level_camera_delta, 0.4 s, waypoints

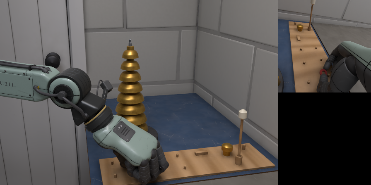R 12 396 591, 15 95 27, 87 0 -49, 6, tips 22 37 129, 24 71 131, 8 52 89, -13 49 79. Base. Camera 400, 0 32 95, 100 0 0

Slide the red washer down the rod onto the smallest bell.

R500498500500499500494t500505497i501494497m500499496r500500496 B500500500
